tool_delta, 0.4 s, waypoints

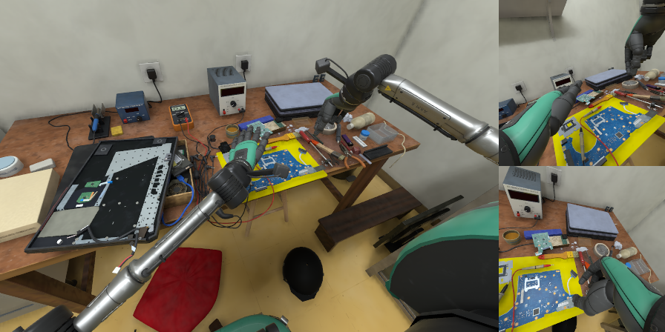R 227 353 504, -26 96 -9, 26 16 95, 11, tips 15 28 124, 15 65 125, 6 44 74, -10 40 66, -22 39 59. L 55 408 406, 42 80 44, 14 42 -90, 28, tips 56 -104 75, 26 -140 101, 5 -154 102, -17 -145 97, -40 -123 85. Camera 1288, 4 72 69, 100 -5 0

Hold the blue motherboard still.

R559514514486473461501t500500500i500501500m500500500r500500500l500500500 L529537573490483524499t500500500i500497497m500500500r500500500l500500500
